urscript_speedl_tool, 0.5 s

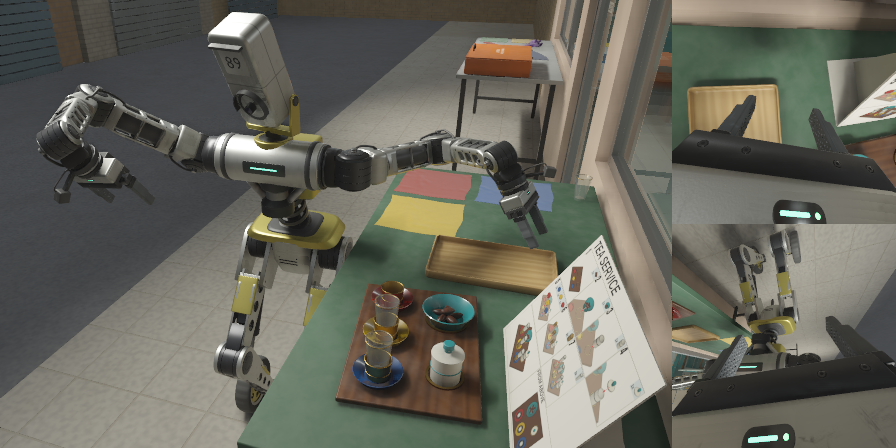R -468 489 1090, 33 81 49, -91 14 39, 110. L 478 590 1101, 46 84 -30, -54 0 -84, 75. Base. Camera 755, 0 45 89, 100 0 0

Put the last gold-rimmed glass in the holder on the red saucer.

speedl(in_tool([0.000, 0.000, 0.000, 0.00, 0.00, 0.00]), a=5) # right
rq_move(0) # right
speedl(in_tool([0.080, -0.200, 0.065, 0.29, 0.04, -0.44]), a=5) # left
rq_move(81) # left
set_base([0.000, 0.000, 0.000])
